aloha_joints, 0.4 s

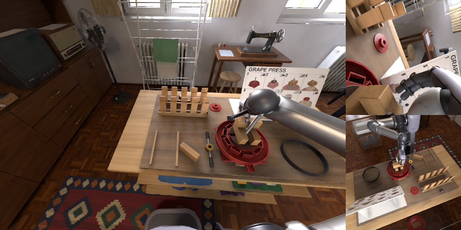R joints 151 72 37 121 66 77 -134, 469 -319 190, -5 -36 -93, 99 -12 0, 31, tips 13 18 104, 20 62 106, 5 61 105, -8 33 53. Torso joints 713. Base. Head -1 48. Camera 129 -4 585, 67 -1 -74, -1 -100 0
[2.639, 1.262, 0.638, 2.108, 1.144, 1.346, -2.347, 0.38, 0.013, 0.018, 0.104, 0.020, 0.062, 0.106, 0.005, 0.061, 0.105, -0.008, 0.033, 0.053, 0.713, 0.000, 0.000, 0.000, -0.014, 0.834]

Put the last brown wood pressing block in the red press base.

[2.561, 1.031, 0.742, 1.975, 1.280, 1.418, -1.849, 0.39, 0.013, 0.018, 0.104, 0.020, 0.062, 0.106, 0.005, 0.062, 0.105, -0.008, 0.034, 0.055, 0.713, 0.000, 0.000, 0.000, -0.014, 0.834]
